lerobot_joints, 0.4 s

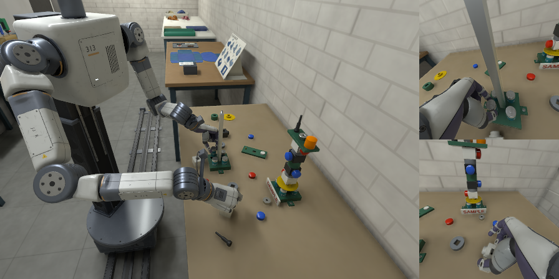R joints 36 26 -42 74 56 -43 27, 652 -106 65, -4 54 -84, 100 9 1, 37, tips 15 11 124, 15 82 126, 6 43 74, -10 40 66, -22 39 60. L joints 10 8 -35 108 -27 -95 97, 511 122 70, 32 -18 -93, -49 -87 0, 9, tips 16 -30 124, 17 -62 126, 6 -45 62, -10 -43 55, -22 -41 51. Torso joints 718. Base. Camera 758 -593 669, -28 76 -59, 93 37 3
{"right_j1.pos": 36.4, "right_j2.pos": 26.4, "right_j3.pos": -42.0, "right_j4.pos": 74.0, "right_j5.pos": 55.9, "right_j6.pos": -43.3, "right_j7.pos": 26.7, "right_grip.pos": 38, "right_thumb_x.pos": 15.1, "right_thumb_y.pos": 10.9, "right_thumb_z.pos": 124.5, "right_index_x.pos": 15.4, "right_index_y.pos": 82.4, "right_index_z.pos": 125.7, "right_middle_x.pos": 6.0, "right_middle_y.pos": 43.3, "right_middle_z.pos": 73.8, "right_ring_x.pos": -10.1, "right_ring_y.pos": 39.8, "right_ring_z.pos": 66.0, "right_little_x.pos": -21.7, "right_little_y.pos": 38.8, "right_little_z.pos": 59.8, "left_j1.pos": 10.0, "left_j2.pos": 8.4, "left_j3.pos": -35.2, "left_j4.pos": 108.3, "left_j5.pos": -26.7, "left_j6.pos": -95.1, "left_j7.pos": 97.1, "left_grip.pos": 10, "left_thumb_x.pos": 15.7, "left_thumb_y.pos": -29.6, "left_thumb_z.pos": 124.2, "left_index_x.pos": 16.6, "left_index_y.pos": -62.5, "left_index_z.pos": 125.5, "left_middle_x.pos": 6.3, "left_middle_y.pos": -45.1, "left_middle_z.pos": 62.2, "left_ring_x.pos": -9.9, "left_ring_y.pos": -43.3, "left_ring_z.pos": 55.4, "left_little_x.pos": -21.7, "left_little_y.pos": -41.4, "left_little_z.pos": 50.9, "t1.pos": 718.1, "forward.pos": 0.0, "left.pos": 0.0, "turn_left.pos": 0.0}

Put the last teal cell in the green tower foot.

{"right_j1.pos": 34.8, "right_j2.pos": 27.6, "right_j3.pos": -40.3, "right_j4.pos": 75.7, "right_j5.pos": 51.9, "right_j6.pos": -42.7, "right_j7.pos": 32.7, "right_grip.pos": 38, "right_thumb_x.pos": 15.4, "right_thumb_y.pos": 11.7, "right_thumb_z.pos": 124.4, "right_index_x.pos": 15.4, "right_index_y.pos": 82.5, "right_index_z.pos": 125.7, "right_middle_x.pos": 5.9, "right_middle_y.pos": 43.5, "right_middle_z.pos": 73.2, "right_ring_x.pos": -10.2, "right_ring_y.pos": 39.7, "right_ring_z.pos": 65.9, "right_little_x.pos": -21.5, "right_little_y.pos": 38.8, "right_little_z.pos": 59.9, "left_j1.pos": 9.8, "left_j2.pos": 8.5, "left_j3.pos": -35.1, "left_j4.pos": 108.2, "left_j5.pos": -26.5, "left_j6.pos": -94.7, "left_j7.pos": 97.2, "left_grip.pos": 0, "left_thumb_x.pos": 18.8, "left_thumb_y.pos": -50.7, "left_thumb_z.pos": 117.1, "left_index_x.pos": 19.2, "left_index_y.pos": -41.4, "left_index_z.pos": 117.3, "left_middle_x.pos": 6.3, "left_middle_y.pos": -45.1, "left_middle_z.pos": 62.2, "left_ring_x.pos": -10.0, "left_ring_y.pos": -43.6, "left_ring_z.pos": 55.1, "left_little_x.pos": -21.3, "left_little_y.pos": -41.3, "left_little_z.pos": 51.0, "t1.pos": 717.7, "forward.pos": -0.1, "left.pos": 0.1, "turn_left.pos": 0.0}
